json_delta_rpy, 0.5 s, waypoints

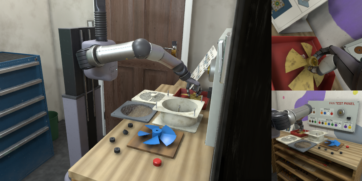R 551 167 42, 4 2 -100, 92 39 4, 31, tips 12 17 104, 20 60 105, 6 61 105, -9 36 47. Base. Camera 717 -1015 463, -39 86 -33, 91 41 0

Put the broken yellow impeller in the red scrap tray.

{"arm": {"position": {"x": -0.2, "y": -0.9, "z": 6.2}, "grip": 0.42, "thumb": {"thumb_x": -0.3, "thumb_y": -2.3, "thumb_z": -0.1}, "index": {"index_x": 0.1, "index_y": 2.3, "index_z": -0.1}, "middle": {"middle_x": 0.5, "middle_y": 2.4, "middle_z": 0.1}, "ring": {"ring_x": 0.0, "ring_y": 0.0, "ring_z": -0.1}}, "base": {"forward": 0.0, "left": 0.1, "turn_left": 0.0}}
